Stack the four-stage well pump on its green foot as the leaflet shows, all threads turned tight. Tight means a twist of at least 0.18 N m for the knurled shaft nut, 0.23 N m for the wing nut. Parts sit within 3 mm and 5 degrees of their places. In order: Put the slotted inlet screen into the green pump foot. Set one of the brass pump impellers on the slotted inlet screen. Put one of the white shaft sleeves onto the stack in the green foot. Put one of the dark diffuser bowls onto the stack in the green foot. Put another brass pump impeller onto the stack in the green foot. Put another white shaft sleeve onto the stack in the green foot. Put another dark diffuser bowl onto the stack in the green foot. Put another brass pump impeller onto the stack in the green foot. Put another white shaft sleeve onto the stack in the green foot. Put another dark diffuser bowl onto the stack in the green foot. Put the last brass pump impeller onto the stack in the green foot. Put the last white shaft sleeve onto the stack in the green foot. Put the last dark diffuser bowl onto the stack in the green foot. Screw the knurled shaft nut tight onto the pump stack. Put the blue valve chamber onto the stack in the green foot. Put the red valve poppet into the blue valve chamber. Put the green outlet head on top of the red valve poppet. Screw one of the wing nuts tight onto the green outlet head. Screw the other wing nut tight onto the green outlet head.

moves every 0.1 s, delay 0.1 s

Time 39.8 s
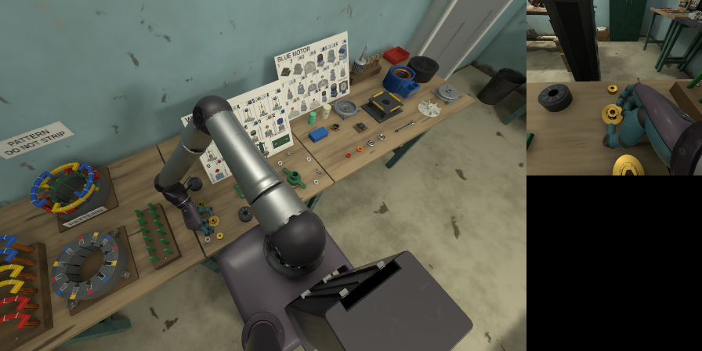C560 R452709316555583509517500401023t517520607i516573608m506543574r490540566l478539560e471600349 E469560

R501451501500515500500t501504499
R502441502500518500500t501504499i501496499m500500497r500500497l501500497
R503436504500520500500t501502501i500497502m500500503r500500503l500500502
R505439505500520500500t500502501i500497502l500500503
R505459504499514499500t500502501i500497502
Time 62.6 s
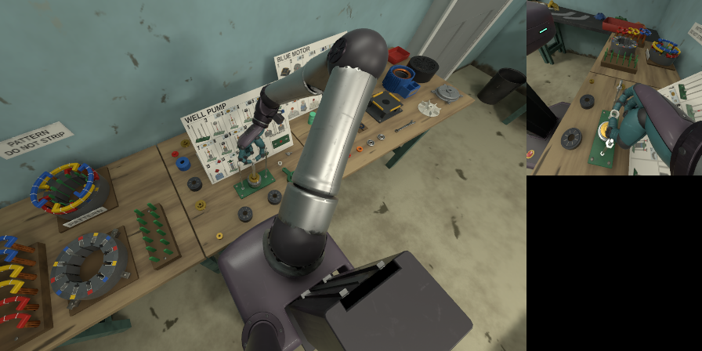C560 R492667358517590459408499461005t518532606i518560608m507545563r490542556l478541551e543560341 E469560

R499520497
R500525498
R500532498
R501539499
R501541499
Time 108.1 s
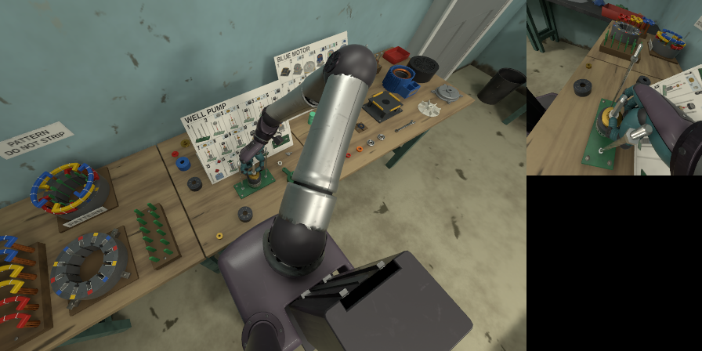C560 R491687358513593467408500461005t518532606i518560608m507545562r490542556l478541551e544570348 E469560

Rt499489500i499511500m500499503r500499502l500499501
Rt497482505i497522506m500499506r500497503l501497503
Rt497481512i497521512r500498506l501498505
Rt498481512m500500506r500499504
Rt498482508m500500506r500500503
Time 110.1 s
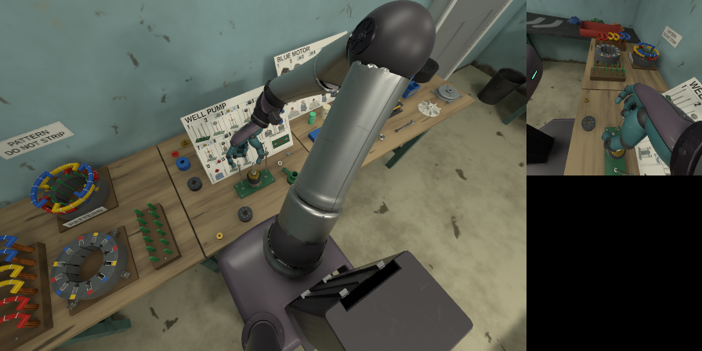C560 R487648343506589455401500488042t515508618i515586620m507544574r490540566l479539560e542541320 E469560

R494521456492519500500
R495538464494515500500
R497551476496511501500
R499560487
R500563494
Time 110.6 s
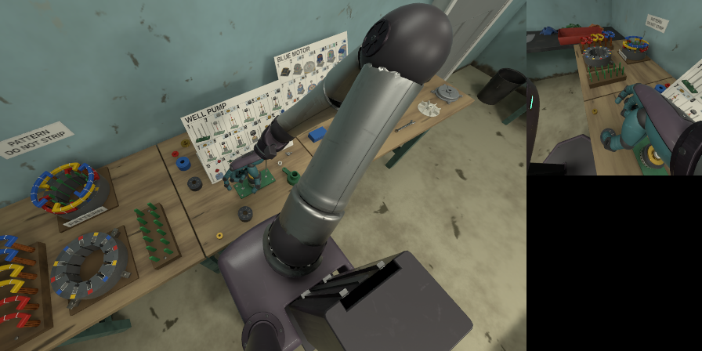C560 R483657326493584446401500513042t515508618i515586620m507544574r490540566l479539560e547543321 E469560

R500564498
R500560499
R500554499
R501545499
R501534499
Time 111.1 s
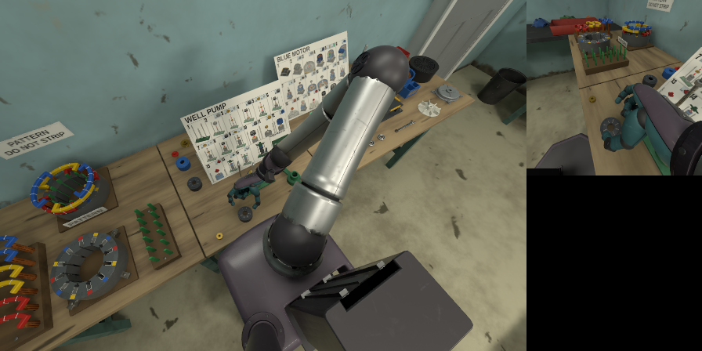C560 R483687323491583444401500516042t515508618i515586620m507544574r490540566l479539560e556569342 E469560

R500522499
hold
R500503499
hold
hold
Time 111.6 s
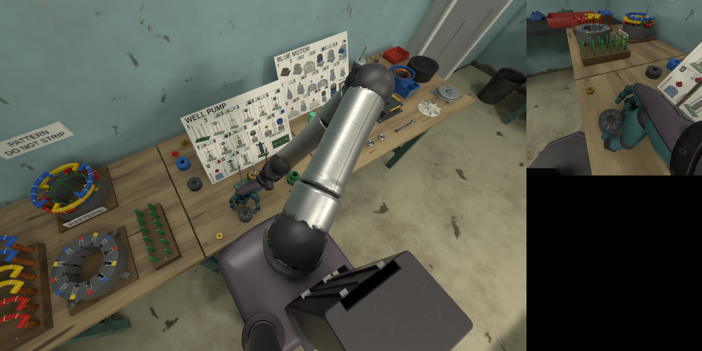C560 R483697323491583445401500516042t515508618i515586620m507544574r490540566l479539560e557579347 E469560

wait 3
R500510497
R500519494
R500523494
R500519496
R501512498
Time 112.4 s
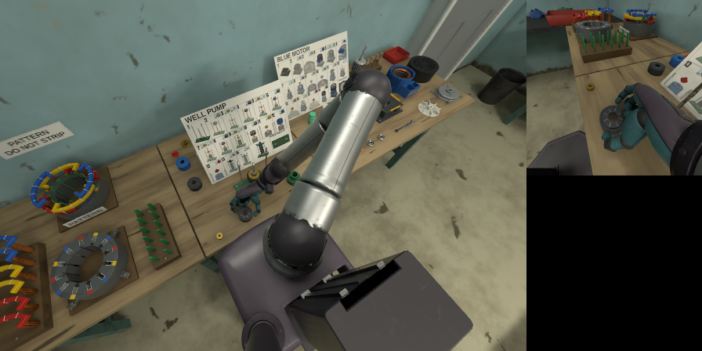C560 R483701322491583445401500516042t515508618i515586620m507544574r490540566l479539560e558585349 E469560

hold
R501503499500500499500
Rm499500502
hold
Rt500502497i500495493
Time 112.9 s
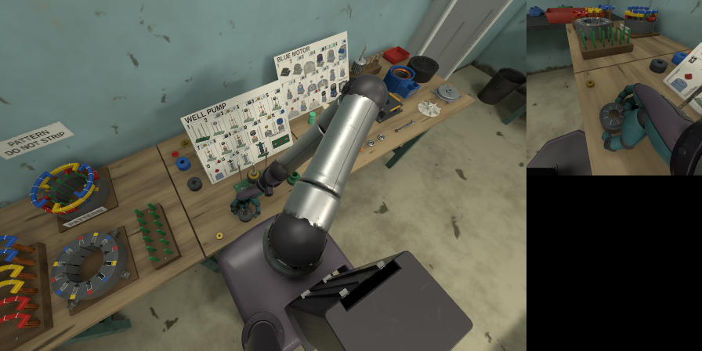C560 R483705322491583445401500516042t515508618i515586620m507544572r490540566l479539560e558587350 E469560

R501502499t500505493m500500503
R501501499t500505492i500496492
Rt501504493
Rt501502503i501496501m500500501l500500499
Rt501506504i501492501m500500498r500500498l500500497
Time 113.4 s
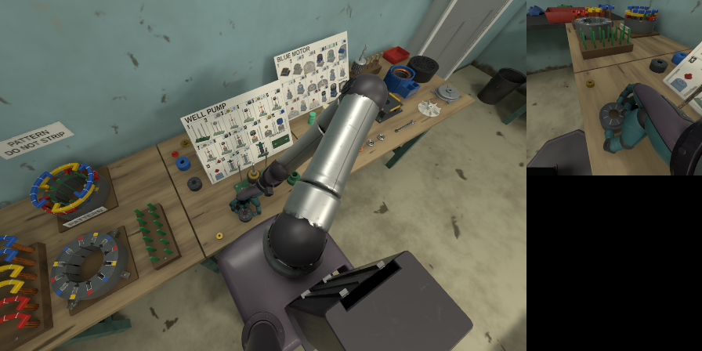C560 R483705322491583445401500516035t515512611i515582611m506544573r490540566l479539560e558587350 E469560

Rt501510503i502488500m500500497r500500497
Rt500512500
Rt499512497i501490497m500500497r500500497l501500498
Rm500500497r500500497l501501498
R500498499m500500497l501501498
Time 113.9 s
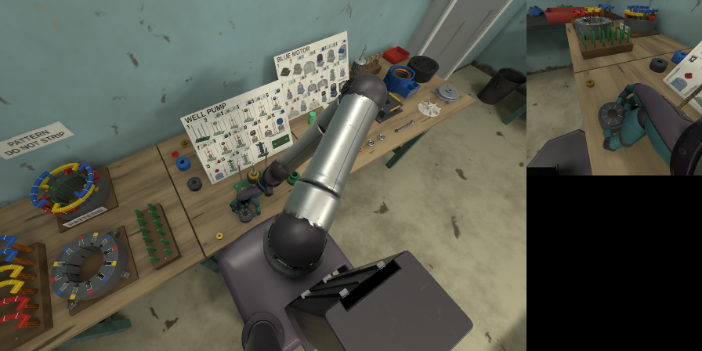C560 R483705322491583445401500516034t516513614i516579612m506544569r490540562l479539556e558587350 E469560

R500485500500498500500t500511498m500500497r500500497l500500498e491482497
R500469500500495500500e485464492
R499453499500493500500m500500497r500501497l500500498e480447485
R499444499500492500500e479440477
R499439499500492500500e478437469
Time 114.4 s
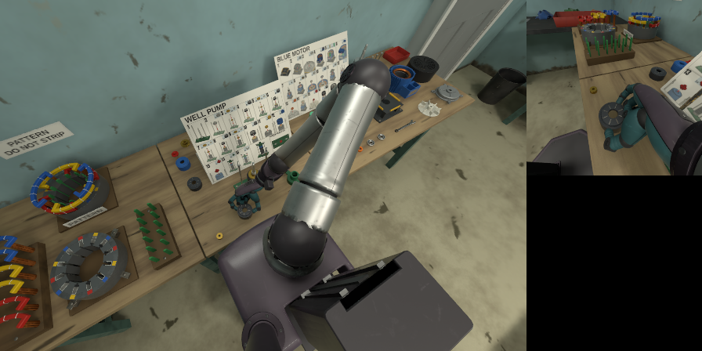C560 R483694322495583444401501510034t515513613i515579612m506544564r491540558l479540553e554577348 E469560

R499437499500491500500m500501499r499501499l500501499e478439463
R499437500499490500500e478444459
R500438504499489500500e478450457
R502441513499487500500r500501499l500501499e479461463
R504445524499485500500e481473473
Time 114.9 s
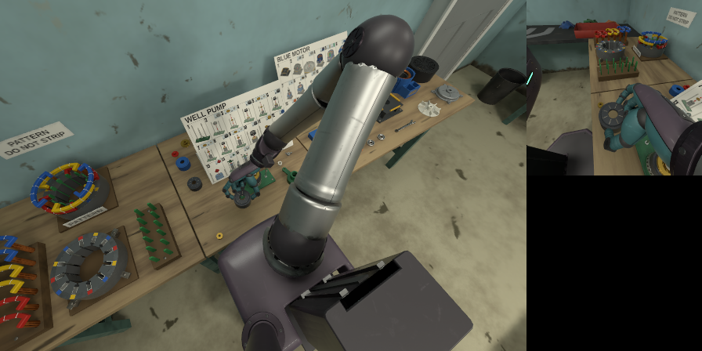C560 R483666323503583445400501496034t515513613i515579612m506545563r490541557l478541552e545550331 E469560

R507454537499482500500e485488491
R509463547499480500500
R510472554499479500500
R511481557499479500500
R511498556499480500500
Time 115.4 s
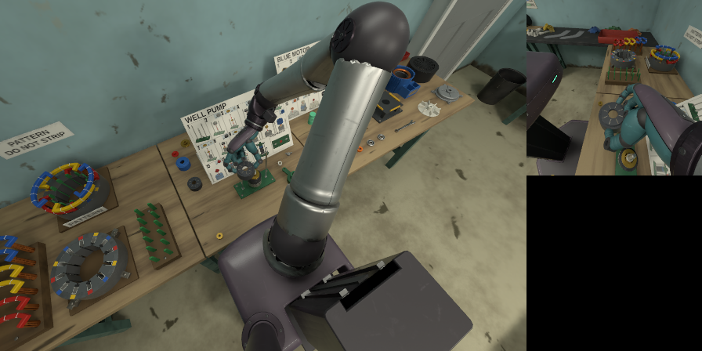C560 R487648341518583448405500468034t515513613i515579612m506545563r490542556l478542551e538545327 E469560

R510514550499482500500
R507529535500487500500
R504536520500492500500
R502534508
R501527502
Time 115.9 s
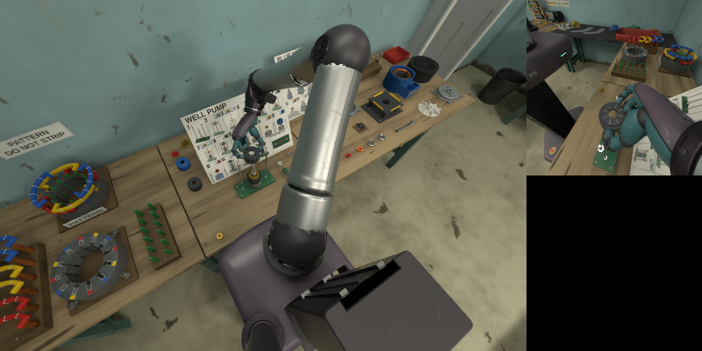C560 R491657358529583452414500448034t515513613i515579612m506545563r490542556l478542551e535559343 E469560

R501515500
hold
R500501499
hold
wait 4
R501512496
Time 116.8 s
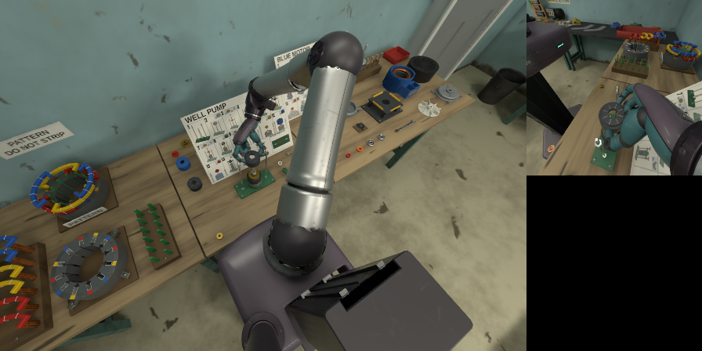C560 R491663359529583452415500448034t515513613i515579612m506545563r490542556l478542551e535564347 E469560

R501525494501500500500
R501538493
R501544496
R502544497
R502539498
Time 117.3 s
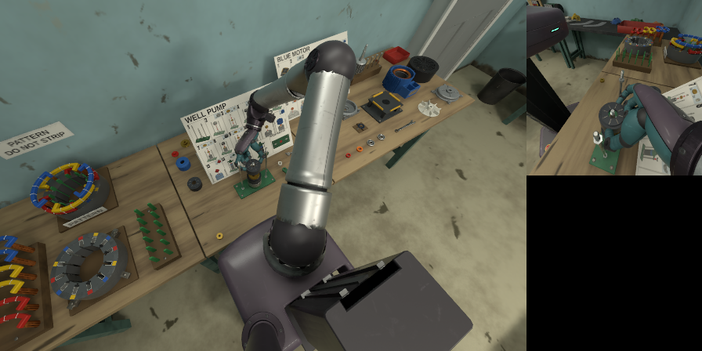C560 R491676357529583452415500448034t515513613i515579612m506545563r490542556l478542551e535570351 E469560

R501529498
R501520498
R500511499
hold
hold
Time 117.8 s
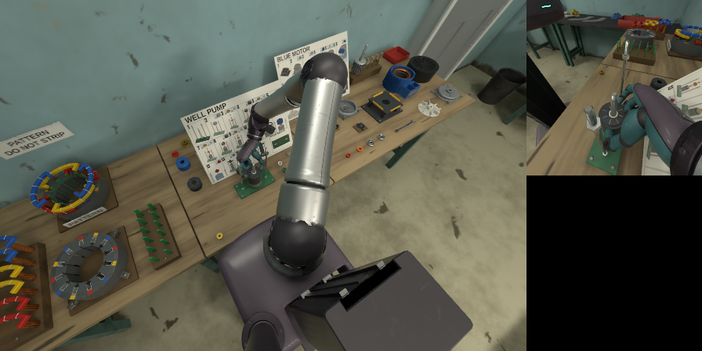C560 R491687357529583452415500448034t515513613i515579612m506545563r490542556l478542551e534578355 E469560

hold
Rt500506500i500495500
Rt499500500i500500501
Rt500499503i500502504
Rt500497506i500504507
hold
Rt500499503
Rt500499501
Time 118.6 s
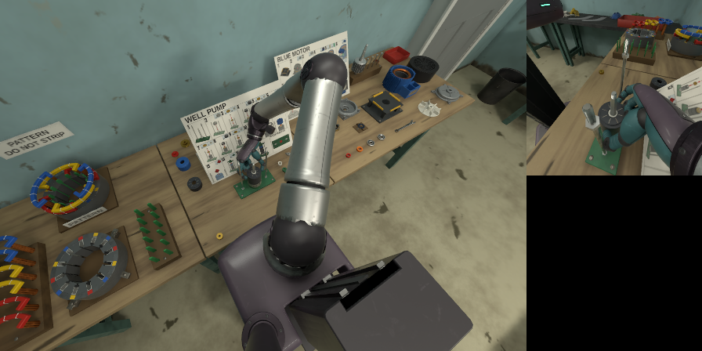C560 R491687357529583453414500448039t516509618i515583619m506545563r490542556l478542551e534578355 E469560

hold
R498494501
R495485507
R493470509
R495455507i500501500m500499503r500499502l500499502
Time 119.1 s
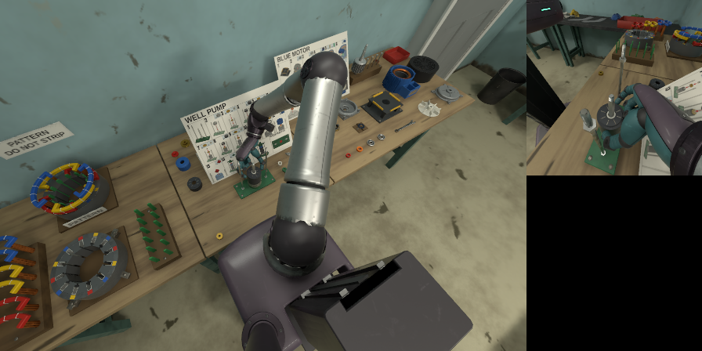C560 R490684359529583452414500448041t516509619i515584619m506545563r490542556l478542551e534578355 E469560

R497443503500502500500t500499499i500502500m500500506r500499503l501498503
R497437500501505500500m500500506r500499507l501498506
R495436498501509501500m500500506r500499506l500500504
R492436498502512501500t499499500i500501500m500499505l500500503
R490437498502515501500m500499504r500500502l500500502
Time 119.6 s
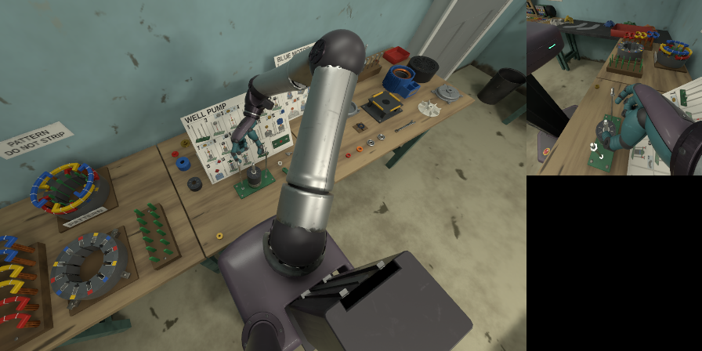C560 R488659360525584452411500454042t516508618i515585619m506544571r490540563l478540557e535562346 E469560

R488437498503518501500r500500502
R488439497504520501500r500500502
R488440497504520501500m500500501l500500501
R488445497504519501500
R489451498503517501500l500499501
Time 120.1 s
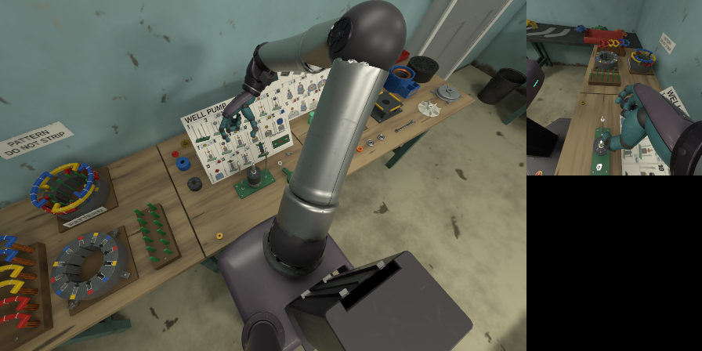C560 R482631360510587452402501481042t515507619i515586619m506543574r490540566l478540559e537544327 E469560

R492464498502513501500
R496480499
hold
R500498499
hold
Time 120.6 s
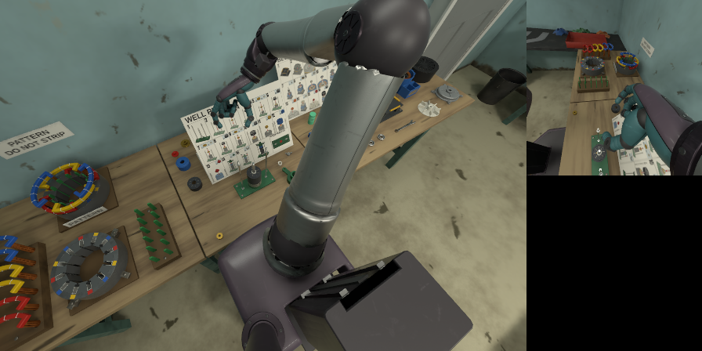C560 R479620359503588453400500495042t515507619i515586619m506543574r490540566l478539559e535537315 E469560

hold
R501502499
R501509499e500509500
R501518499e500518500
R500525499e500525500
R500528499e500526500
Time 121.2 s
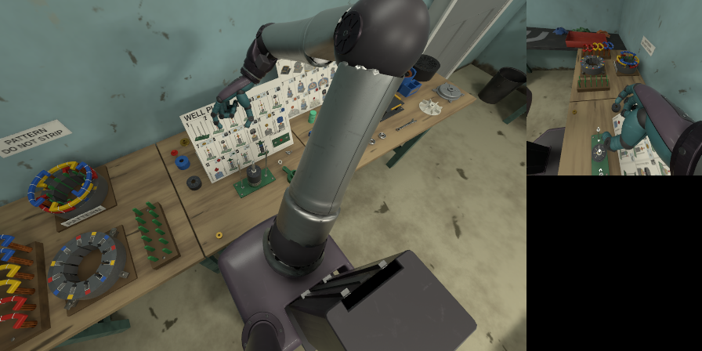C560 R479620359503588453400500495042t515507619i515586619m506543574r490540566l478539559e535536315 E469560

R500527499e500526500
R501522499e499524498
Re500516497
hold
hold
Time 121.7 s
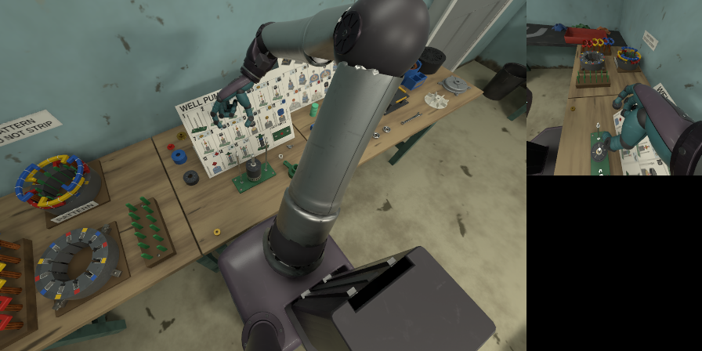C560 R479620359503588453400500495042t515507619i515586619m506543574r490540566l478539559e535536315 E469560

hold
hold
hold
R495496503501506500500t500505494i500495493
R489492507501512500500t500505492
R483492512502518500500t500504492i500496492
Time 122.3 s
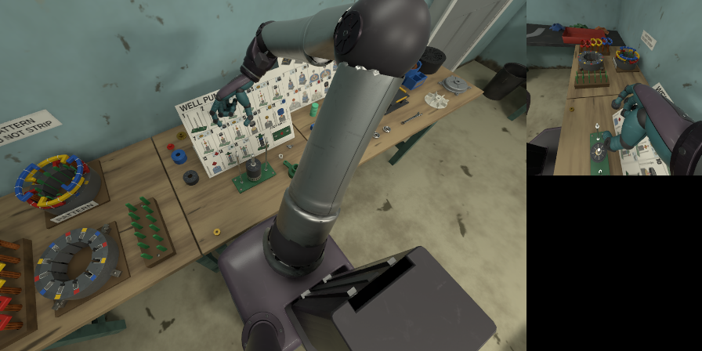C560 R479619360502588453400500496040t515509617i515584618m506543574r490540566l478539559e535537315 E469560

R480496514502521500500t501503496i500499498
R479499516502523500500t500503500i500497499m500500499
R478501516502524500500t501502498i501499498m501500500
R478502516503524500500t500503500i500496499m500500499
R478503515503524500500t501506499i501494498m500500497r500500497l501500497
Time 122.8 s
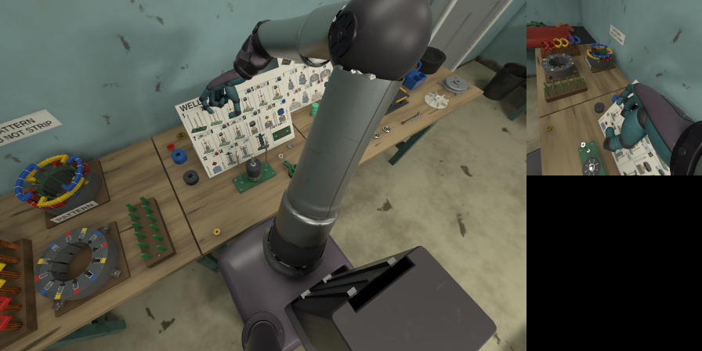C560 R469618367488589457404500527031t515515610i515579611m506543574r490540566l478539559e532534311 E469560

R478504516503523499500t500499499i500501500m500500501r500500501l501500500
R478504516502523499500t500498498i500503498r500500501
R477504516502524499500i500504499m500500502
R477503515502524499500i500501499
R477503515503524499500
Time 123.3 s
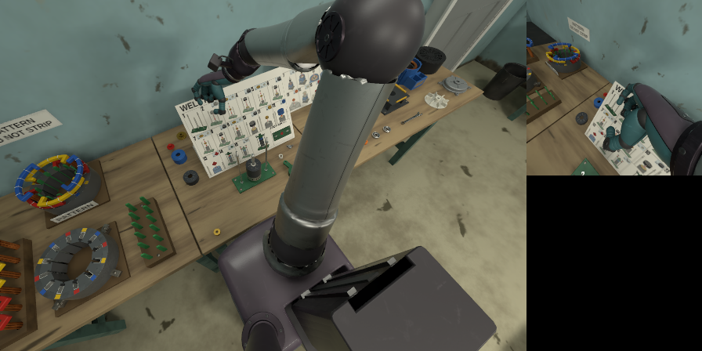C560 R457620375474591467422501563031t515515608i516579608m506543574r490540566l479539559e528532307 E469560

R477503515502524499500
R477503515502524498500
R477503516502523498500
R477504515502523498500
R477504516502523498500
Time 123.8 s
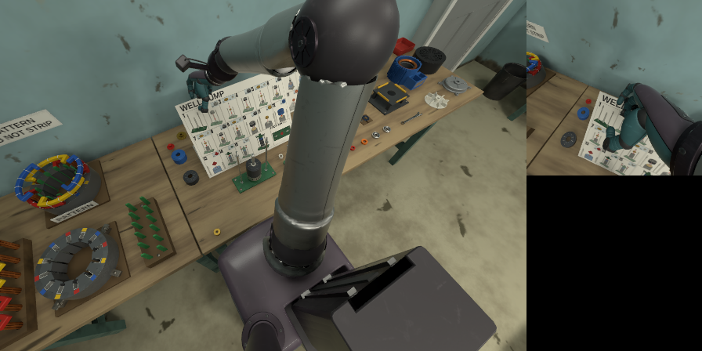C560 R447622383467592480449501586031t515515608i516579608m506543574r490540566l479539559e521531305 E469560

R477503515502524498500
R476503515501524498500
R476503515501524498500e455504492
R477503515501523498500e452506492
R477503516501523498500
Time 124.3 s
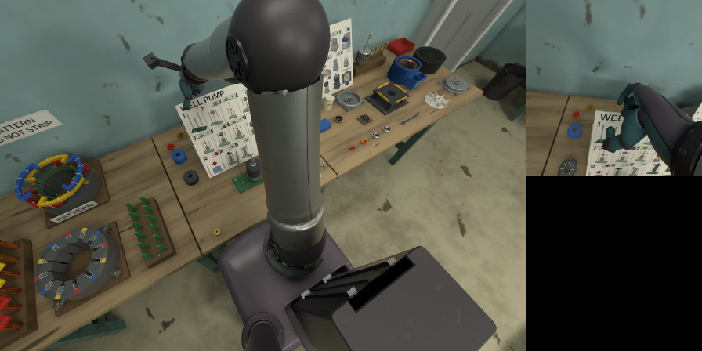C560 R436624391465594493483501599031t515515608i516579608m506543574r490540566l479539559e505531303 E469560

R477503516501523498500
R477503516501524498500
R477503517501524497500
R476503517500524497500
R476504516500524498500
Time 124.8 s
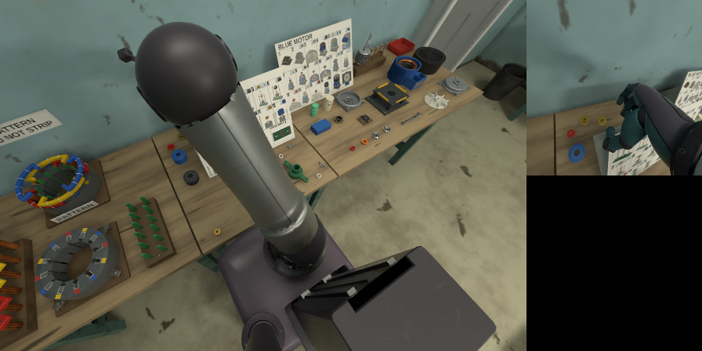C560 R426626399468595506519500598031t515515608i516579608m506543574r490540566l479539559e482538299 E469560

R476508516500524498500
R476514516500524498500
R476526516500524498500
R477538516499523499500
R481551514499519499500
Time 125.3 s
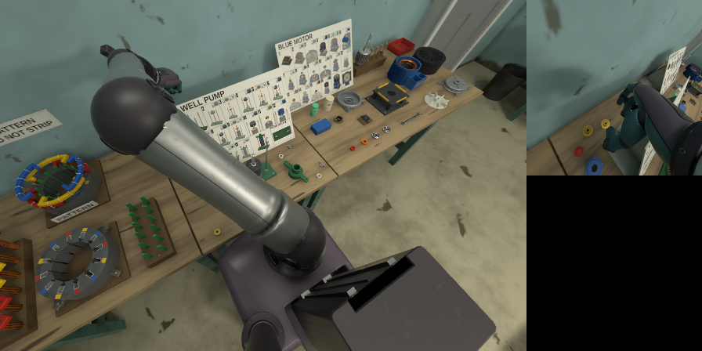C560 R415633406476596516553500585031t515515608i516579608m506543574r490540566l479539559e461553300 E469560

R486560511499515499500
R491565507500510499500
R495567505500507500500
R498567502
R500567501
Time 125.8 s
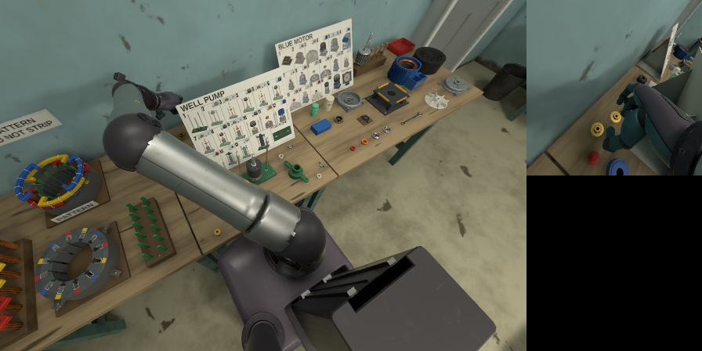C560 R409660411480596519568500573031t515515608i516579608m506543574r490540566l479539559e447576308 E469560

R501562500
R501555500
R501543499
R502532499
R501518499
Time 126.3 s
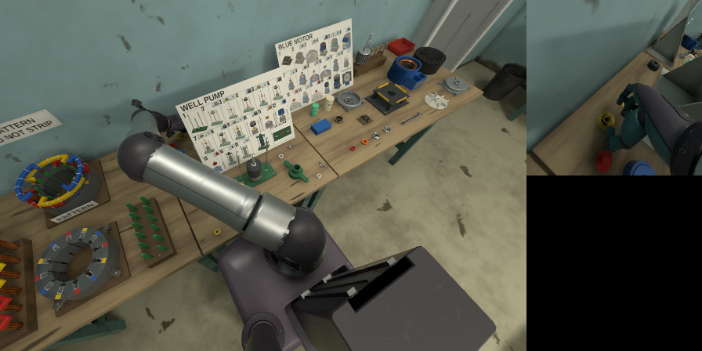C560 R409685411480596519569500573031t515515608i516579608m506543574r490540566l479539559e442592312 E469560

hold
hold
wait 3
R502499500
R503498501
hold
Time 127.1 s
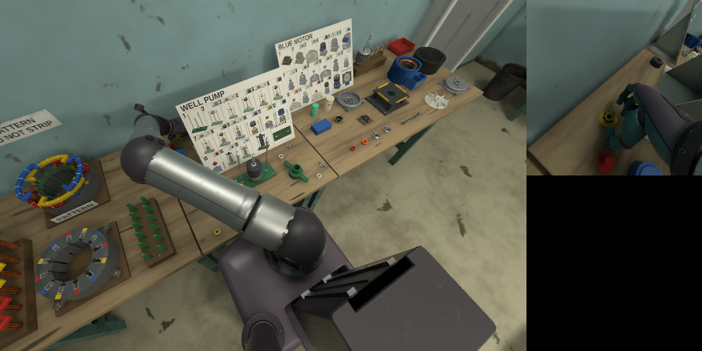C560 R409689411480596519569500573031t515515608i516579608m506543574r490540566l479539559e441595312 E469560

hold
hold
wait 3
R500500499500505500500
R500501498500509500500
R500502497500513500500
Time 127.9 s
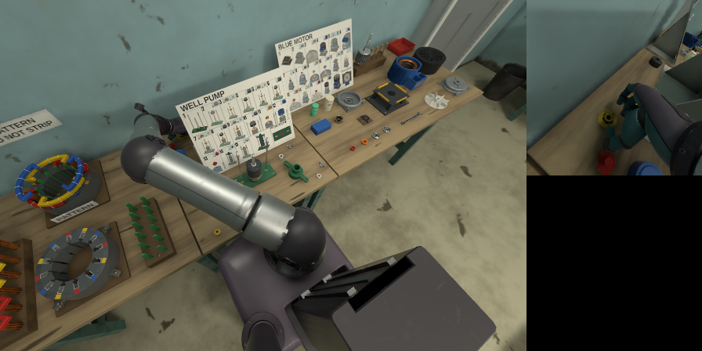C560 R409688411481596519571500571031t515515608i516579608m506543574r490540566l479539559e441596313 E469560

R500503498500513500500
R499508501500511500500
R498516503500509500500
R498519503
R499517502
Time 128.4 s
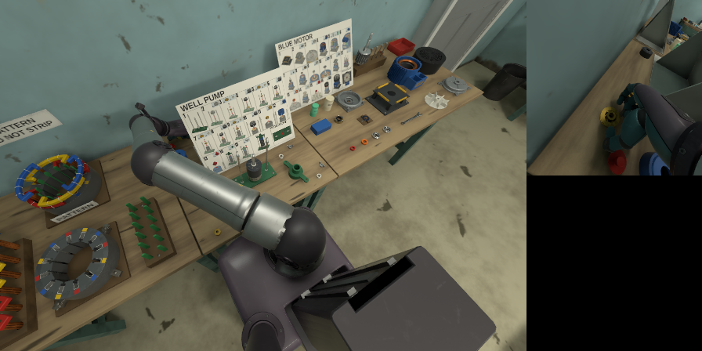C560 R408693411484596523582500558031t515515608i516579608m506543574r490540566l479539559e441604315 E469560

R500510501
hold
hold
hold
Rt501504499i500495499
hold
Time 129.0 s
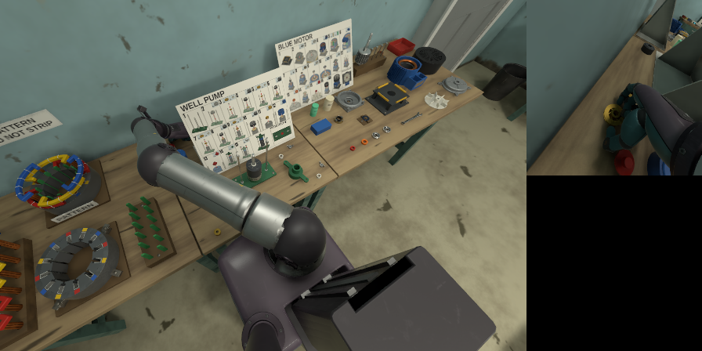C560 R408696412484596523582500557030t515515607i516579608m506543574r490540566l479539559e442608317 E469560

Rt501504499
Rt500505500i500498500
Rt500502500
Rt500504500i501495499m500500497r500501498l500501498
Rt500507498i501492497r500500497l500500497
Rm500500497
Rt500508498i501492498m500500497r500500497l501500498
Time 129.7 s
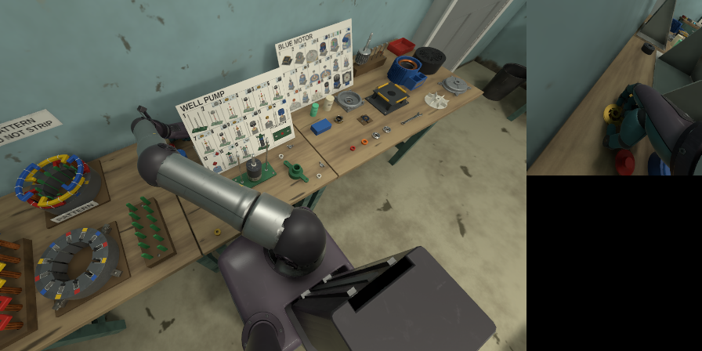C560 R408696412484596523582500557024t516519606i517573607m506544572r490540564l479540558e442609317 E469560

Rm500500497r500500497l501501498
R501491499500497500500m500500497l501501498
R502477500500491500500t500506499i501494498m500500497r500500497l500500498
R501461500500485500500t500504499i500496499m500500497l500500498
R502449500500481500500t500503499i500497499m500500497r500501497l500500498
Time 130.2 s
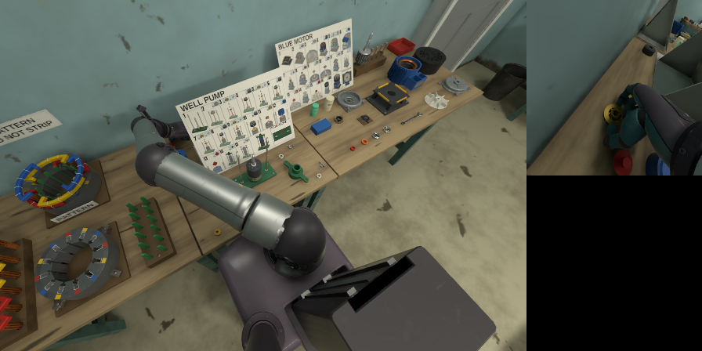C560 R408694411484596522580500560023t516520606i517573607m506544568r491540560l479540554e442605316 E469560

R502444500500478500500t501504499i501496499m500501498l500501498
R502441500500477500500i501495499m500501498
R502441500500477500500t501505499i501494499m500501498r499501499
R502441500500477500500t500506498i501493498r499501499l500501499
R503441500500477500500t500507498i501492497
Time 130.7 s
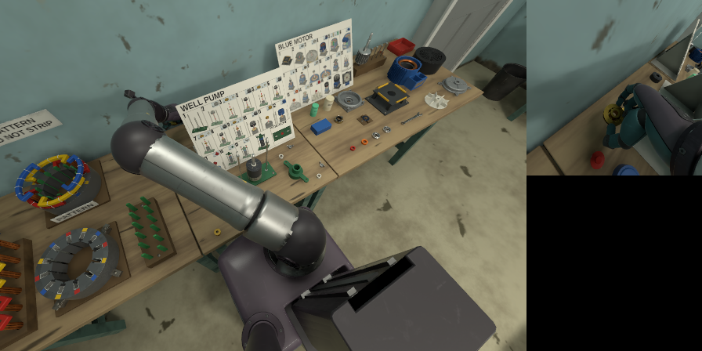C560 R408670412478596515556500583024t517520607i517574608m506545564r490541557l479541552e446581311 E469560

R502440501500476500500i501493498r500501499
R502440501500476501500t500504499i500496499
R502440501500477501500t500503499i500497499
R502442500500477501500m500500501r500500501l500500501
R503443499500477500500m500500502
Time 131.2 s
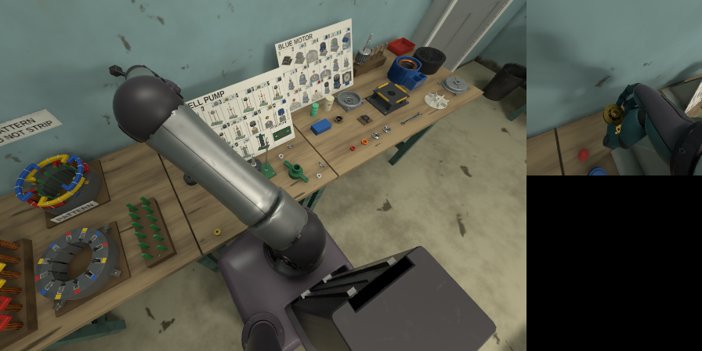C560 R408647412474596507527500596024t516520606i516574608m506545563r490542556l478542551e461559312 E469560

R504447499500476500500
R506451498500476500500
R508457496500476500500
R511462495500476500500
R513468493500476501500i501496499
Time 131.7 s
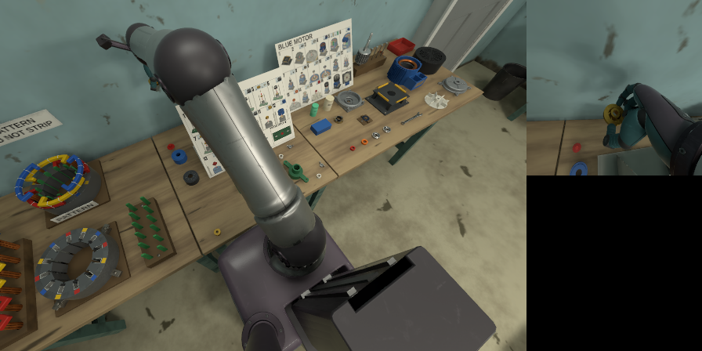C560 R409622411473596497488500599024t516520606i516574607m506545565r490542557l478542552e480546317 E469560

R515474492500476501500t500504499i501495498m500500499
R517479490500477501500t500505499i501494498r500501499
R520485488500477500500t500506499i501493498m500500498l500500499
R522490487500476500500i501493498
R524496485499476500500t501507498i501492498
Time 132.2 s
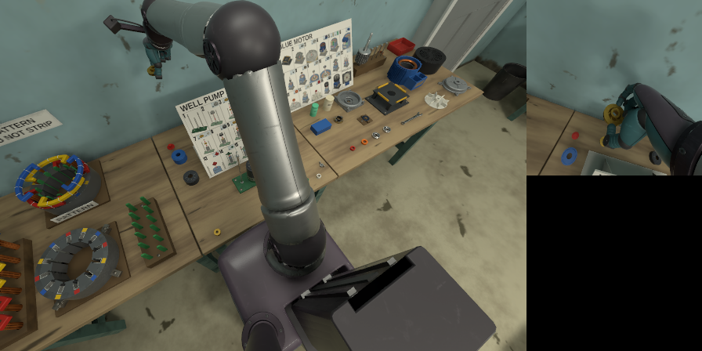C560 R415611407476596488454499589024t516520606i517574607m506545564r490543557l478542552e496542321 E469560

R526501484499476500500
R528506483499476500500t501509498i501491498
R529508482500476500500r500500499
R529509482500476501500
R529509481500477501500e529506510
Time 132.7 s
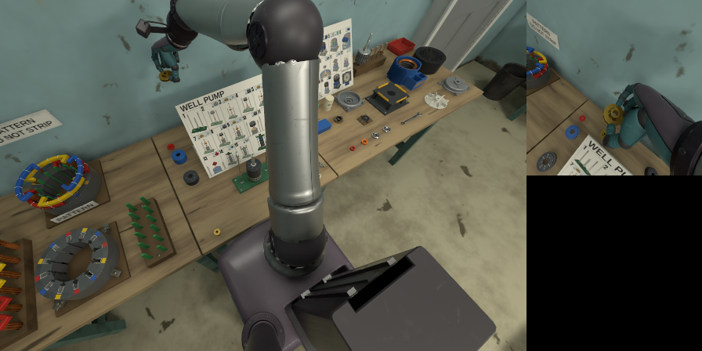C560 R427612399482596480425500566024t517520607i516573608m506545563r490543556l478542551e510541325 E469560

R529510481499477500500e526507511
R529510481499477500500
R529510481499476500500
R529510482500476500500
R529509482500476500500
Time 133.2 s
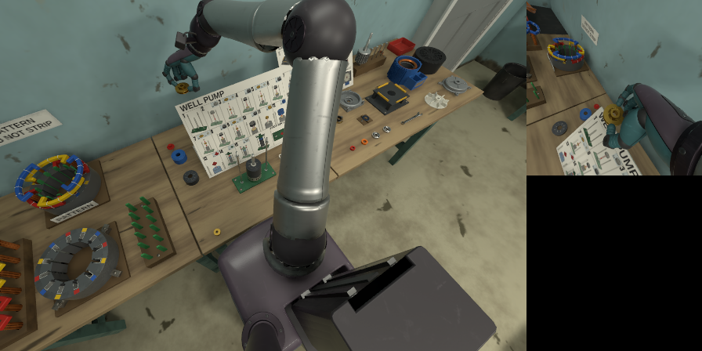C560 R439616391490596474406500535024t516520607i516573608m506545563r490543556l478542551e521543329 E469560

R529509481500476500500
R529510480499477500500t500508498i501493498
R529510480499477500500t500509497i501492497
R529510481499477500500
R528509481500476499500
